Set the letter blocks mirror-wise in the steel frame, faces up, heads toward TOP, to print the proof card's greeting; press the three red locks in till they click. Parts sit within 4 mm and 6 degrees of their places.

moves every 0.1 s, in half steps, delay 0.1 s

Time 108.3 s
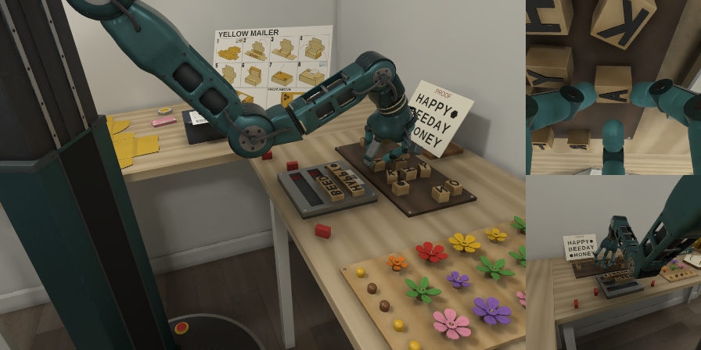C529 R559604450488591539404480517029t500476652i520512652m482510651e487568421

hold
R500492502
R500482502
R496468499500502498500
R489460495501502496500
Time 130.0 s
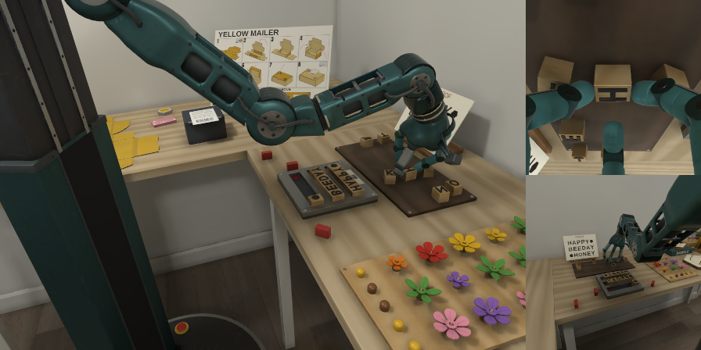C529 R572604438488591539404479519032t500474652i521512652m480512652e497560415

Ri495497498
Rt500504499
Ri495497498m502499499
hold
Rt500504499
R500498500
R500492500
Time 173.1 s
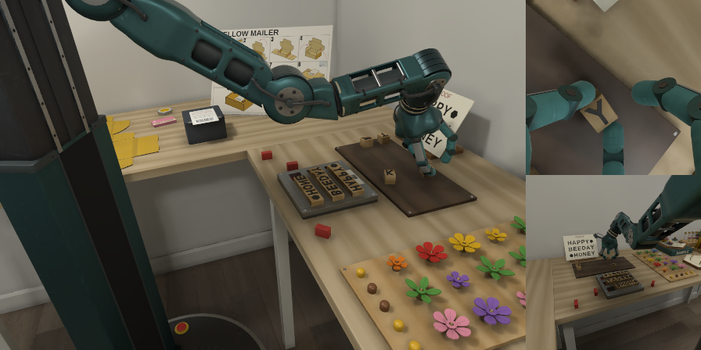C529 R587604437541591498542480412033t500476653i521512652m478512653e505551418

Rt500504498i495497498m506496497
hold
Rt500504499i496498499m506496498
hold
hold
R500492500
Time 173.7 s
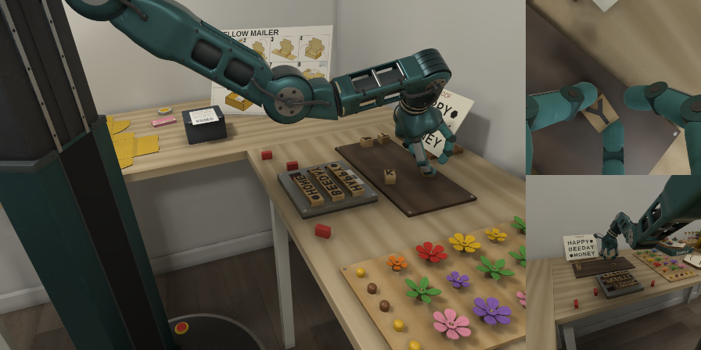C529 R587604437541591498542480412027t500476652i516509651m480512652e505551418

R498480500500502500500
R494466501502510500500
R484460500502520498500
R456468503502528498500
R425484504502534498500
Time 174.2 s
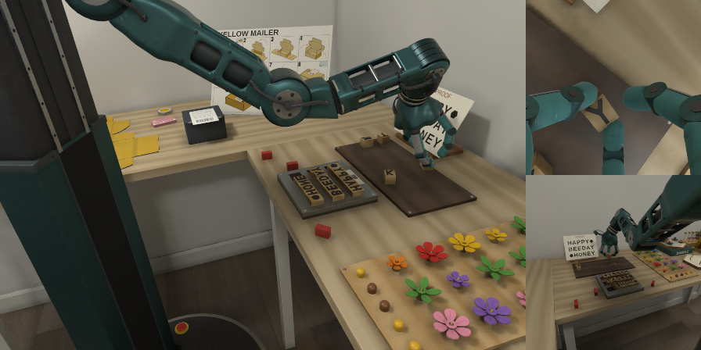C529 R585597437541591495534480408027t500476652i516509650m480511652e501556418

R405494506503538497500
R397498504503542497500
R392500505505546497500
R392500505505548497500
R394500505505550497500
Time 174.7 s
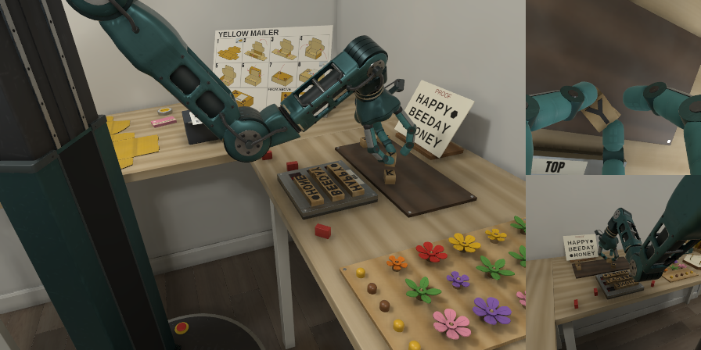C529 R560596438539590484498483401027t500476652i516509650m480511652e477574420

R394500505505552497500
R394500505505550497500
R392500505503550497500
R394500505503548497500
R398500506505544497500
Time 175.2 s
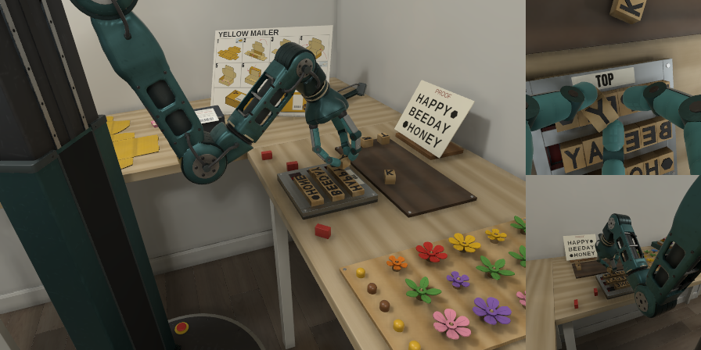C529 R532596439533590471456488411027t500476652i516509650m480511652e455582420

R409500504504540499500
R423502504502538498500
R444506504502532498500
R460510504502526498500
R479508502500516500500
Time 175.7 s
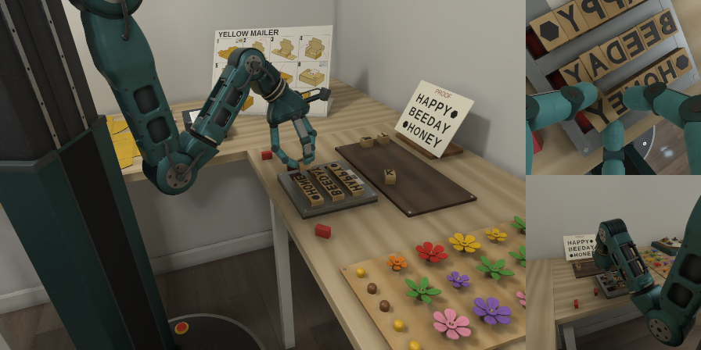C529 R512597440524590465429492430027t500476652i516509650m480511652e443584417

R494502501
hold
hold
R500514498t500505498m504496498
R501526496m504496498
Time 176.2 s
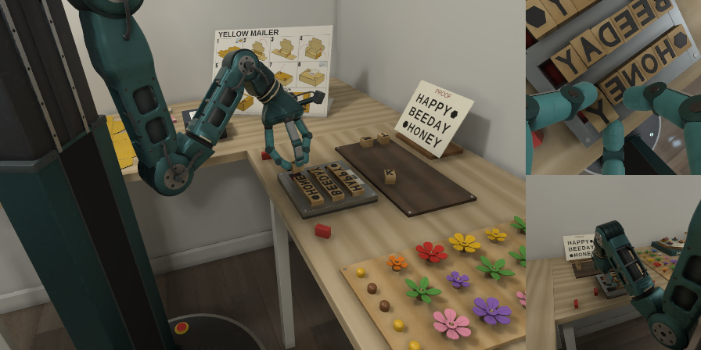C529 R511597440523590464426492433027t500476652i516509650m480511652e443584416

R500526498m504496498
R500516500m505496498
R498508500m505496498
R496504499m505496498
R496504499501500504500m505496498
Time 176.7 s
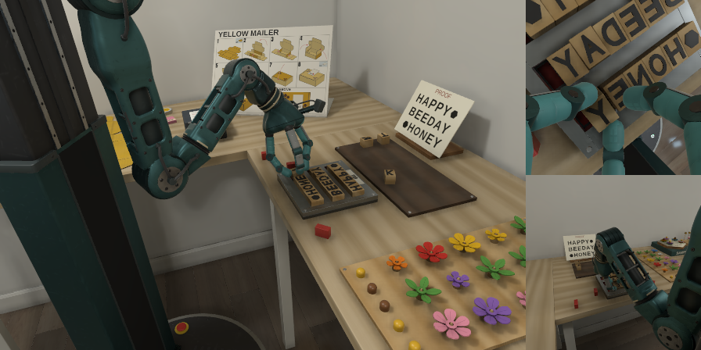C529 R510602440523590464426492433027t500476652i516509650m480512652e440584414

R500506498498500510500m505496498
R507508497496500518500m505496498
R511510496493500523500t500503499m503497499
R507506497496500518500t500501500m501499500
R503502497t500499500m499500500
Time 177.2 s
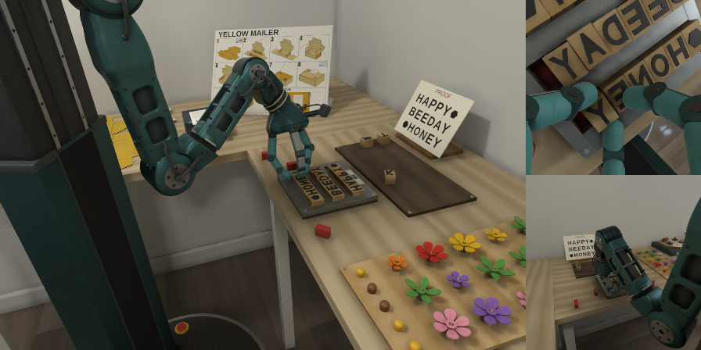C529 R511604439511591461428480434027t500476652i516509650m480512653e447583419

Rt500499500i501501500
R498500498t500498499i502501500m499501499
R498500498t500498499i503502500m498501499
Rt500498500i503502500m498501500
hold
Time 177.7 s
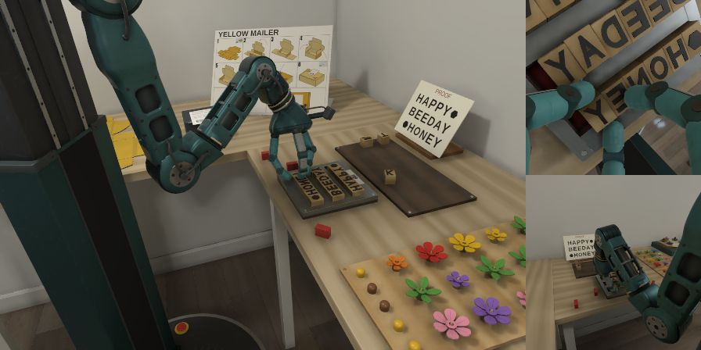C529 R511604438510592461428480434032t500473652i518510650m478513652e447583418

Ri502501500m498501500
R500498500
R500492500t500499500
R502484498
R512474492507500506500i502501501
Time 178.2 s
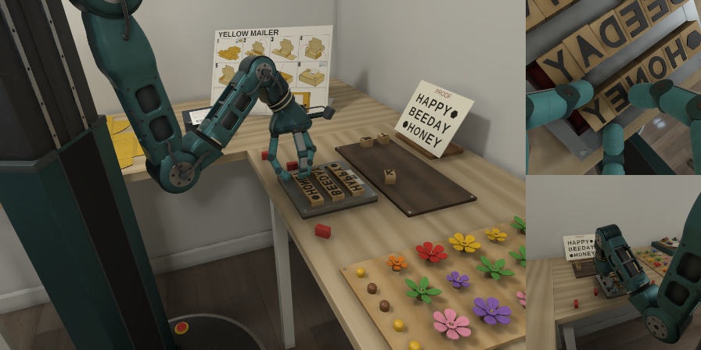C529 R511603438510592461428480434036t500472652i520511651m476514652e447583419

R521470486514500509500i503502501
R529478480518502512500
R530490476518502512500i503502501
R520498484513500507500i502501501
R508500493
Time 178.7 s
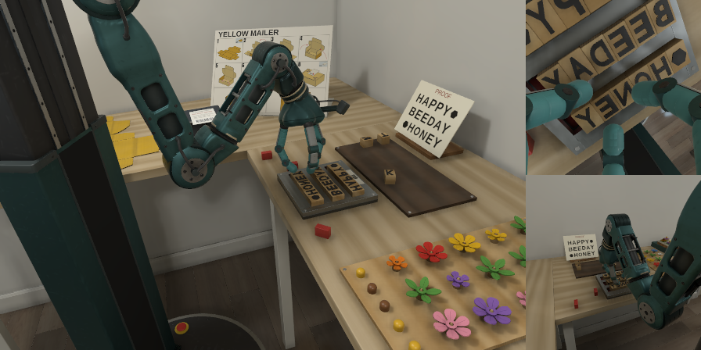C529 R517598434502596473429482432039t500472652i523513652m476514652e456582419

R500500500500500500500
hold
hold
R500508500
R500514500
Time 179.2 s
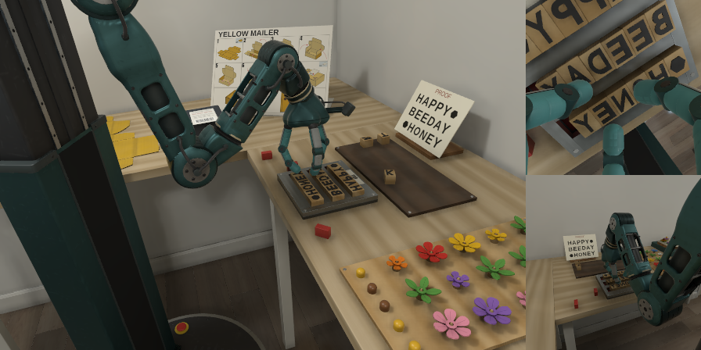C529 R517598434502596474429482432039t500472652i524514652m476514652e456582419

R498516500
R500512500
R500510500
R500508500
Rt500499501
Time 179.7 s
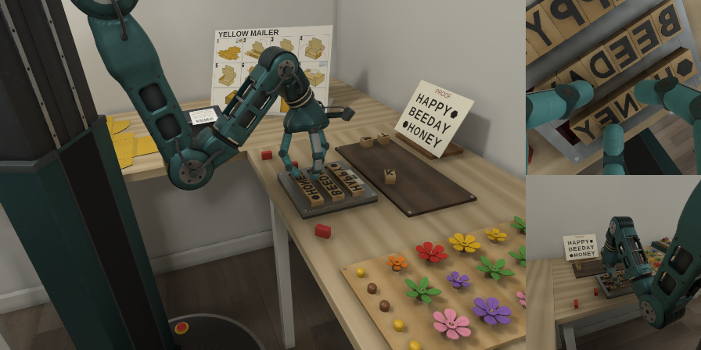C529 R517601434502596474429483432038t500473651i524514652m476514652e454582419

R498508498
Rt500498502
Rt500497502
hold
Rt500496502
R498506498
R498502498t500495502
R498494498498498502500
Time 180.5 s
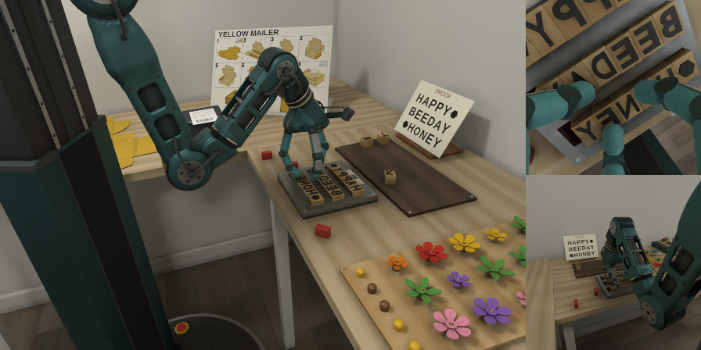C529 R517601434503597474429484431038t500474652i524514652m476514652e454582419

R499486496488486497500
R501476494479474493500
R504472482470464489500t500501499
R506474471466458486500t500502499
R511476457462452486500t500502499
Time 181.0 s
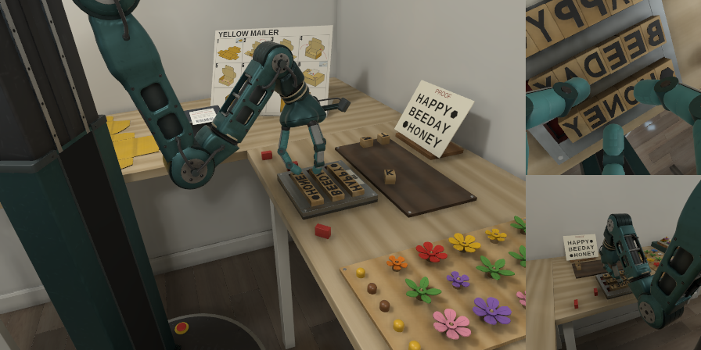C529 R518596431514591461442475422040t500470653i524514652m476514652e453582419

R519476451458448487500
R525476450454444488500
R527476453449440489500t500501500
R526480457447436490500
R523486460444432492500
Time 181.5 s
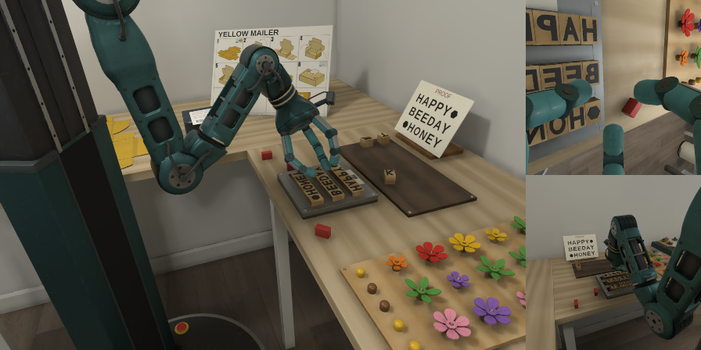C529 R524590419547568444479447418039t500472653i524514652m476514652e446584416

R520494464440428493500
R519498467440426495500
R516498473437424498500
R515496477436424500500
R515496481436422504500
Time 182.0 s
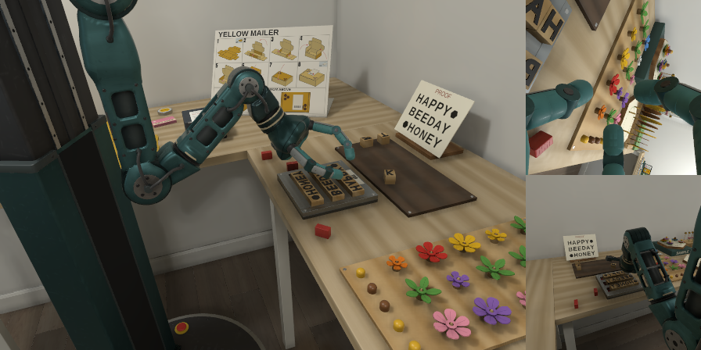C529 R530587411583538459519412456039t500472653i524514652m476514652e430584410

R512496484435422508500
R507494487434422512500
R503494486433422514500
R499492485435424518500
R497492487436424521500
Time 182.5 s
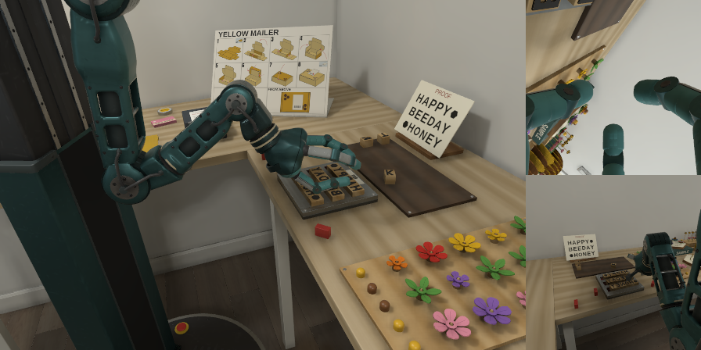C529 R532586407594535503533410529039t500472653i524514652m476514652e429584413

R493494486439426523500
R489496483441428528500
R484502480444432531500
R480508477446434531500
R475518472450436532500
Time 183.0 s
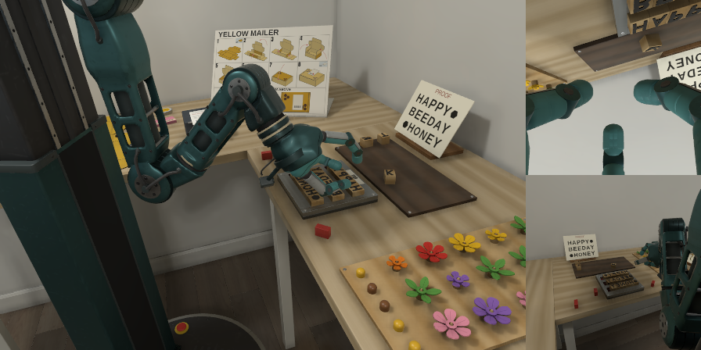C529 R529586404570564531512446584039t500472653i524514652m476514652e445584411

R470526469454438533500
R467534464458442534500
R469536464460446532500
R476538470465452529500
R482538478469456528500
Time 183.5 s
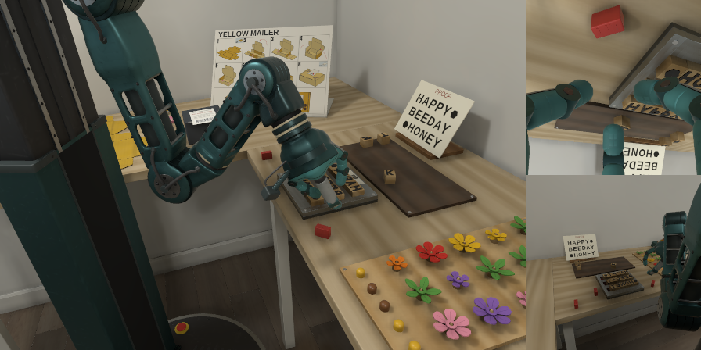C529 R521594395532591528475480595039t500472653i524514652m476514652e452583409

R488536487472462526500
R495530495477468521500
R498518500487480513500
hold
hold
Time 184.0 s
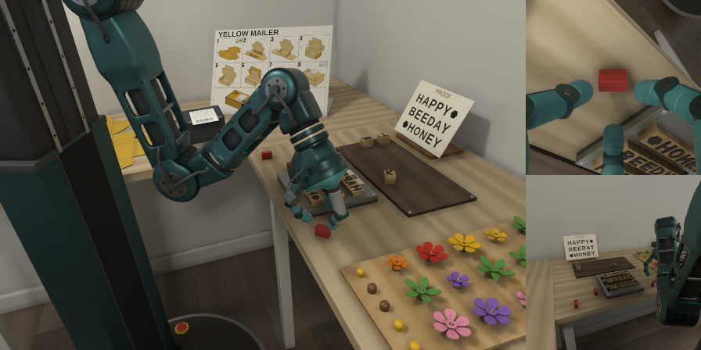C529 R518601392508598516453490587039t500472653i524514652m476514652e453583409

R500500500
R502502502
R506510510501502496500
R511518517501504496500
R511522517
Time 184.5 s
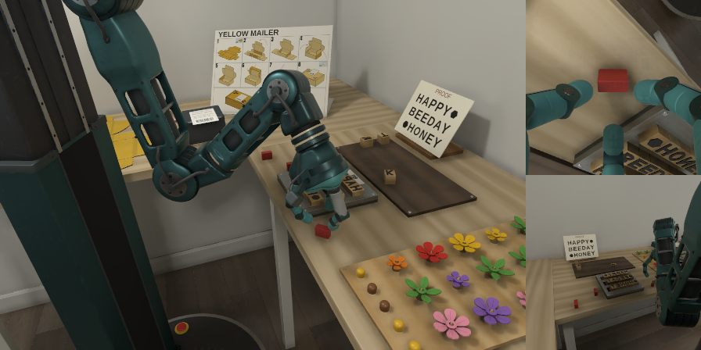C529 R519603394510598516454491588039t500472653i524514652m476514652e452583410

R506522510500502498500
R503518505
R500512502t500503500i498499500m502499500
R500506500t500505500i496498500m504498500
R500504500
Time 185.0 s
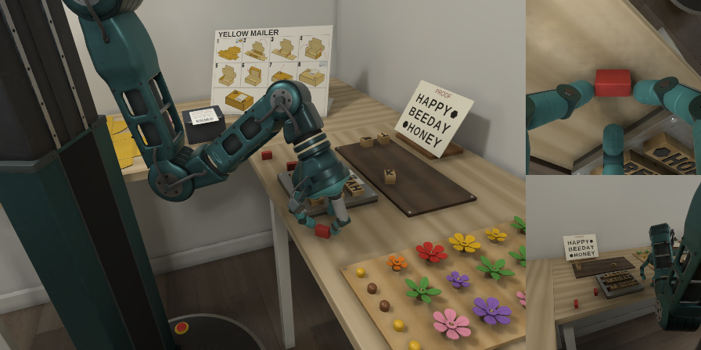C529 R520607396511598516454491588035t500475653i523513652m477513652e450583411

Rt500501500i499500500m501500500
Rt500504498i496497498m504498498
Ri495497498m504498498
Rt500505498i494497498m505497498
hold
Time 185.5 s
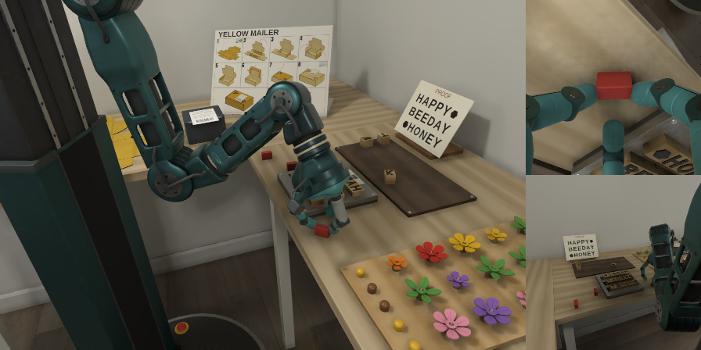C529 R520607396511598516454491588028t500477652i521512652m483510650e450583411

Rm501499500
R500498500
R500490500
R500480500500498500500
R500466500500492500500
R501454504498486498500
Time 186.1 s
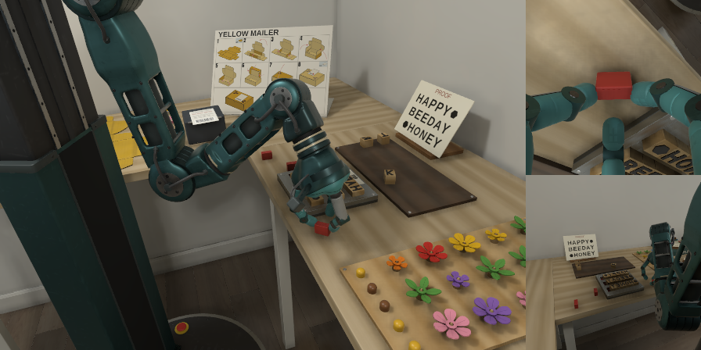C529 R520605396511598516453491588028t500477652i521512652m483510650e452583410

R505456532499478496500
R510468564499474496500
R515484587499470496500
R517494598499468496500
R520500603501466494500
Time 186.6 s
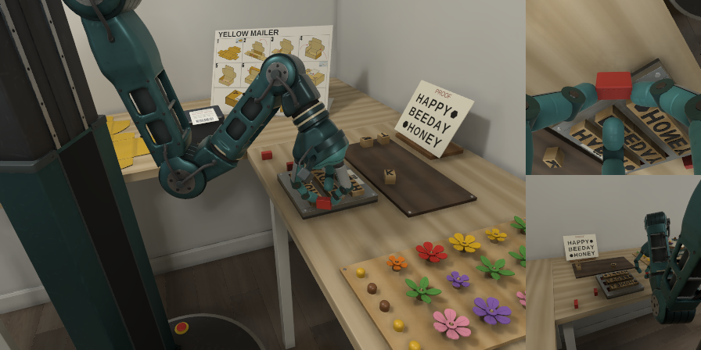C529 R522597409511598517435494576028t500477652i521512652m483510650e455582413

R520500605501464494500
R520500603501464494500
R518500602499464494500
R519500600499464494500
R519500598501466494500
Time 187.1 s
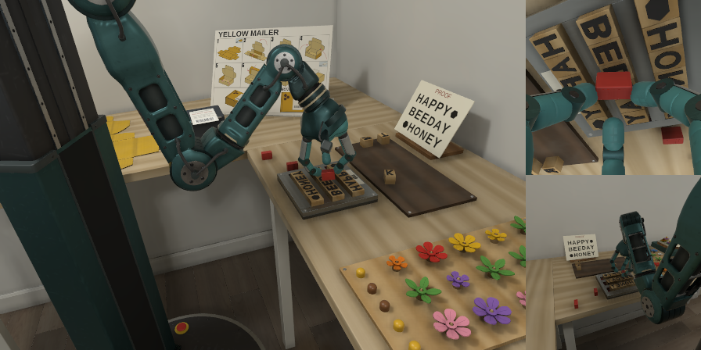C529 R527597436510598519415498552028t500477652i521512652m483510650e458581419

R516500585501470494500
R513504572501472494500
R509506551501476494500
R506510536501480496500
R502508517
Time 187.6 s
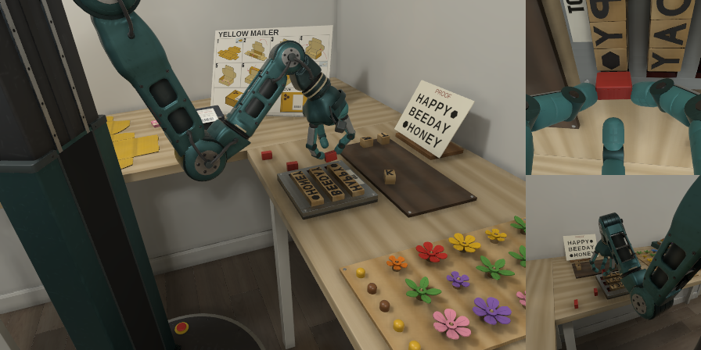C529 R531598454509597521404502529028t500477652i521512652m483510650e460580424

R501504506500496500500
R500500500
hold
R500500498
R501512496
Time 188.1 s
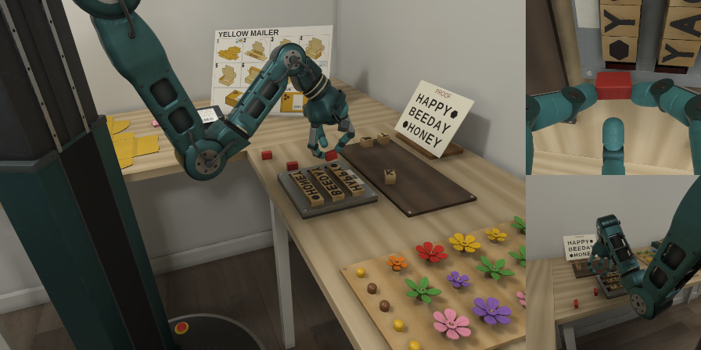C529 R531598456509597522403503526028t500477652i521512652m483510650e460580424

R501522494
R502520492
R502510492
R501506494
R499508496
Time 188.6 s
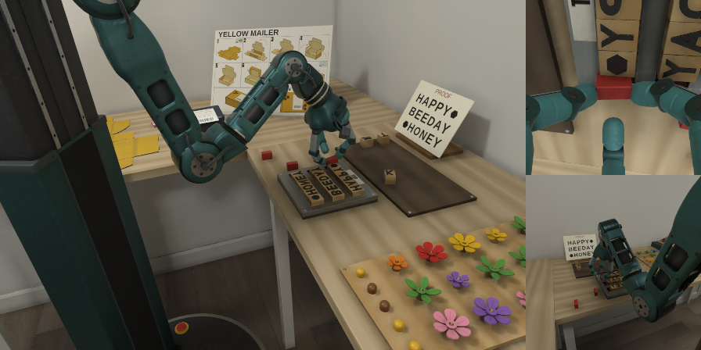C529 R531602454509597522403503526028t500477652i521512652m483510650e458581422

R497506497
R496504499500500502500
R498504500499500506500
R502506500497500512500
R506506501496500518500
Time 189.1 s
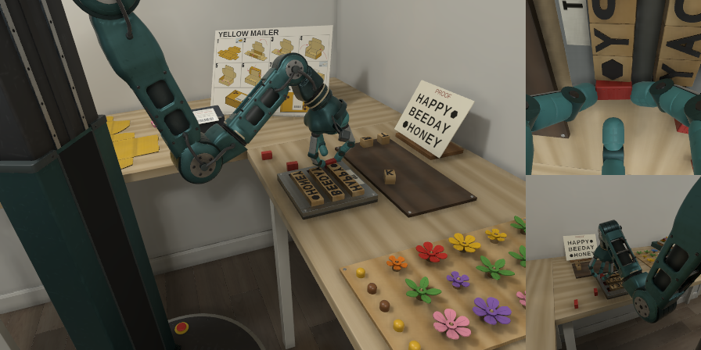C529 R531604454505598521403499526027t500477652i521512652m483510650e460581423

R508508502496500520500t500503499i496498498
R505506503497500514500t500501500i499499500
Rt500499500i501500500
R499502504t500499500i501501500m499501500
R497500503t500498500i502501500m498501500
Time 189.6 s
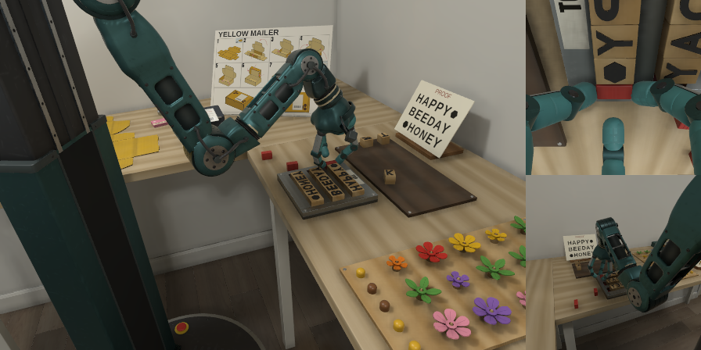C529 R531605455495598519404490526029t500476652i522513652m483510650e465579425

R497498503t500498500i502501500m497502500
R499494504
R500490502m497502501
R500484500t500499500m497502501
R500480498t500499500m497502501
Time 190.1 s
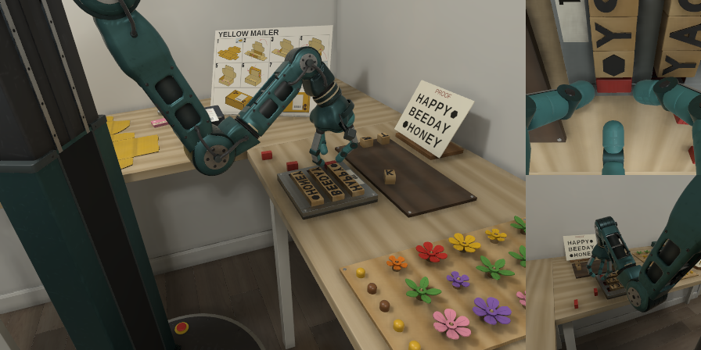C529 R531603455495598519404490526035t500474652i524514652m479512651e465579425

R500478498t500499500m497502501
R500486498t500499500
hold
hold
hold
R490500498495500503500
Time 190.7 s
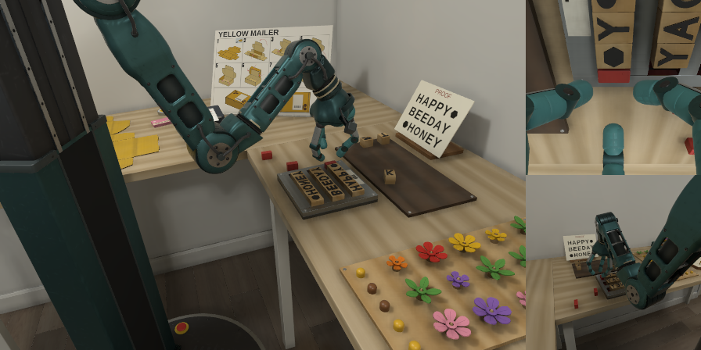C529 R531600455495598519404491526038t500472652i524514652m476514652e467578426

R479500495493498505500
R472500496490498506500
R473500494491500504500
R484504497493500503500
R494508499
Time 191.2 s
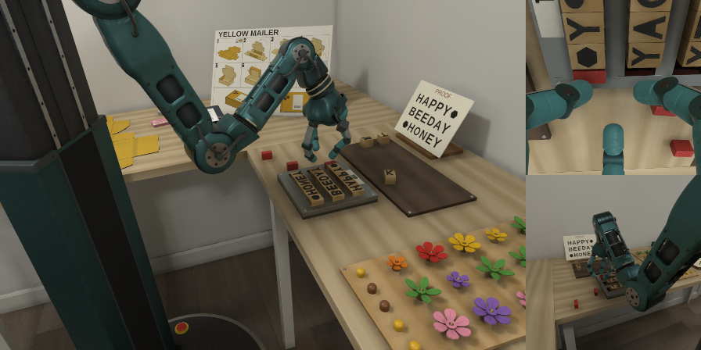C529 R525600454492599512404489526038t500472652i524514652m476514652e465579426

R500514500
R500518500
R500520500
R498522500
R496526499
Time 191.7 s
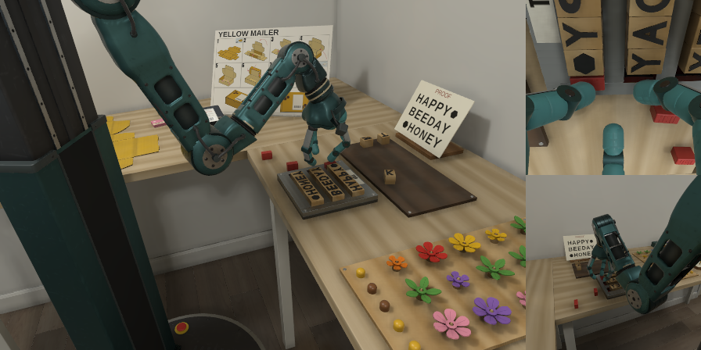C529 R526602454494599512404491526036t500476651i524514652m476514652e464579426

R496530501t500495502
R494530501t500494503
Rt500492505
Rt500491505
Rt500490506
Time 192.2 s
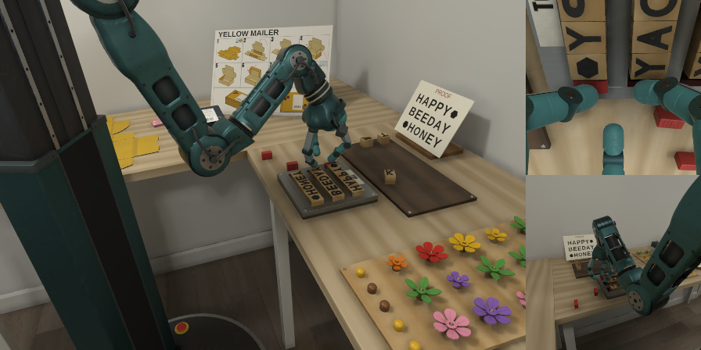C529 R527603453495599512404492526035t500477650i524514652m476514652e463579426

Rt500489506
Rt500488506
Rt500487506
R494524501
R494516501t500486505
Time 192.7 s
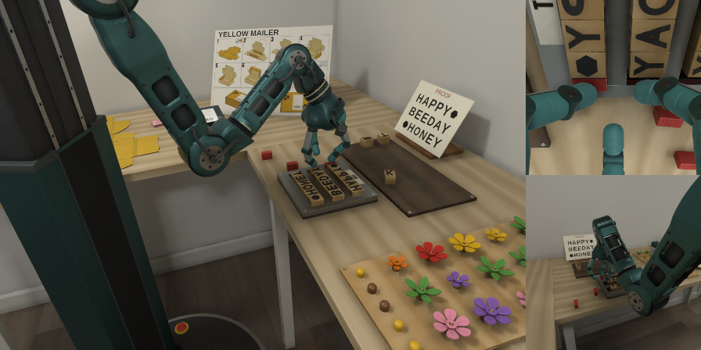C529 R526603454496599512404493526036t500475651i524514652m476514652e463579426

R494500501502502509500t500486505
R491484502505506507500
R471478512505512503500t500489503
R448478523506514499500t500499500
R432490528505514497500t500508497
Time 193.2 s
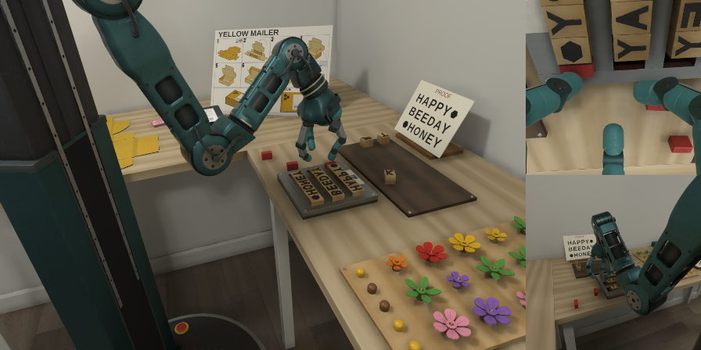C529 R520599456495599515406490533045t500462656i524514652m476514652e461580426

R435500525505512497500t500510496
R451512518504512499500
R471518512504510499500
R488514508t500501500
hold
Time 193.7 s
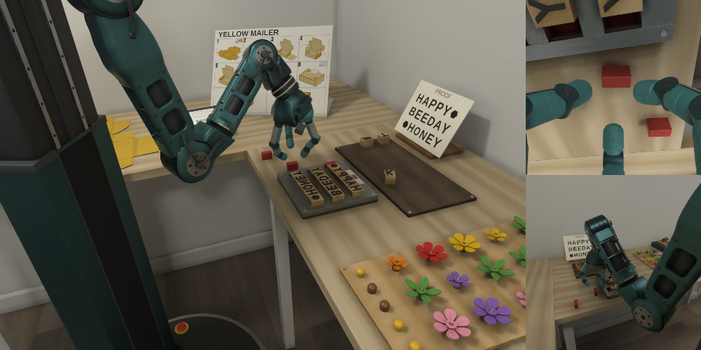C529 R509601461499598519409491541039t500472652i524514652m476514652e453582424

hold
hold
R497512505
R495522511500498500500
R497528512
R500522510500498500500
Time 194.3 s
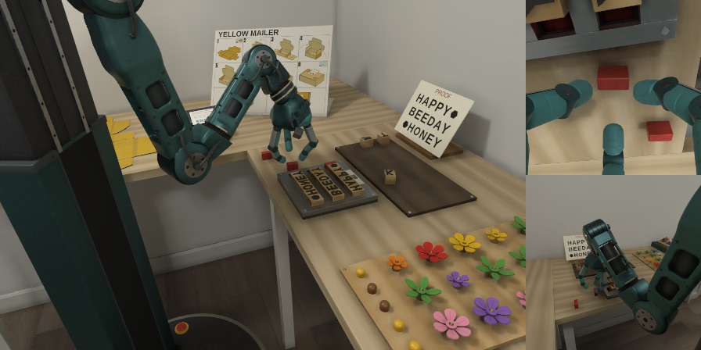C529 R509604462498598519409491540038t500472653i524514652m476514652e451582424

R499518506
R500512502t500503500i498499500m501499501
Rt500505500i496498500m503498501
R500504498t500505500
Rt500503499i497498499m503498499
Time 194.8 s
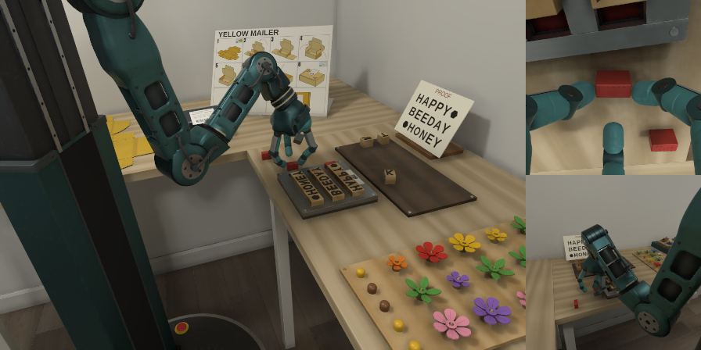C529 R509607463498598519409491539033t500476653i521512652m478513653e450583423

Rt500504498i494497498m505497497
hold
Rt500505498i494497498m504497498
Rt500505499
hold
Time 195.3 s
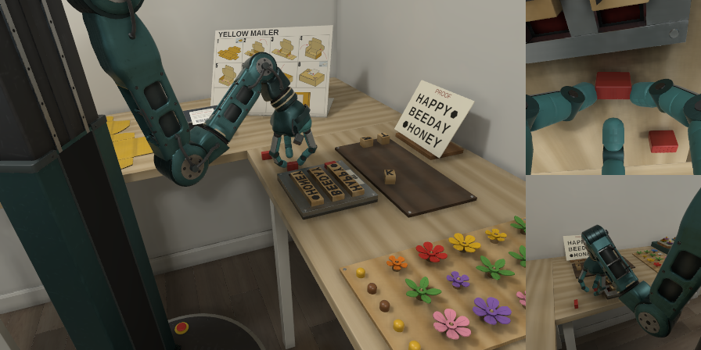C529 R509607463498598519409491539027t500477652i520512652m484509650e450583423

R500498500
R500492500
R500484500
R500470500501496496500
R500458498501492494500
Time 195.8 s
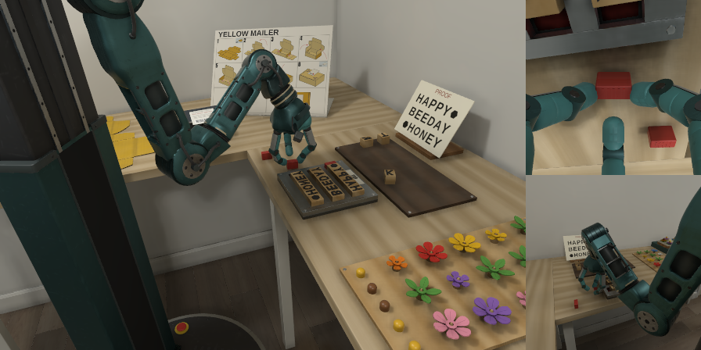C529 R509604463499598519408491539027t500477653i520512652m484509650e451582424

R516456485502490492500
R532464468502490490500
R542480460503488488500
R540496460503488488500
R532506466502490490500
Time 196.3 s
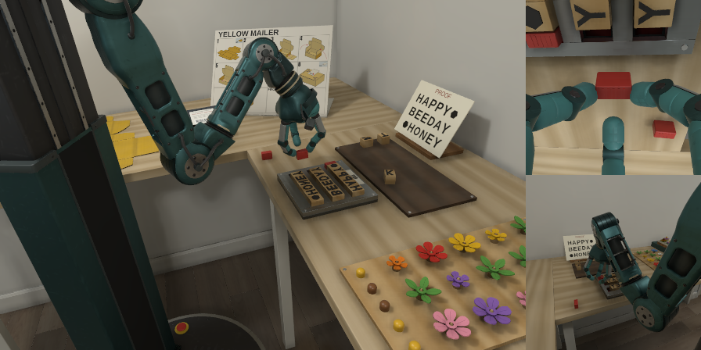C529 R516597456505598521404499529027t500477653i520512652m484509650e453582422

R521510478502492490500
R510508490
R503504497
hold
hold
R503512497
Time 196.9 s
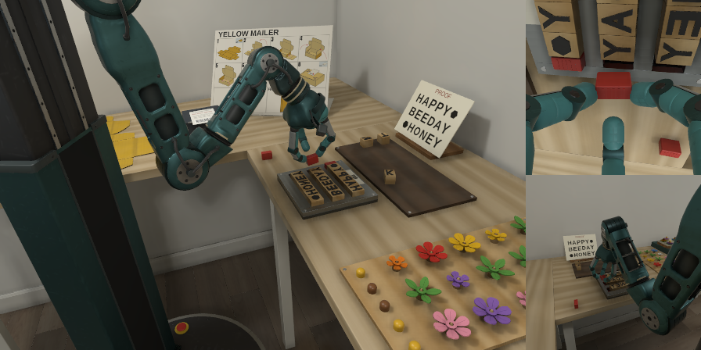C529 R519598453508597522403502526027t500477653i520512652m484509650e451583420

R504520491
R505518489
R502510490
R501506496
R500508498
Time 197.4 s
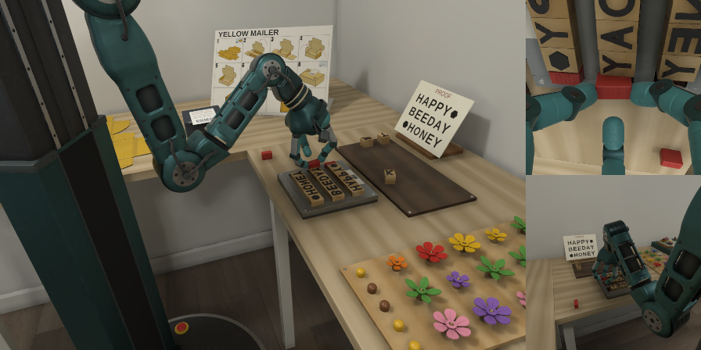C529 R520602451508597522403502526026t500477653i520512652m484509650e449583418

R498506500
R495504497498500502500
R498504498497498505500
R502506500497500512500
R508506502496500518500
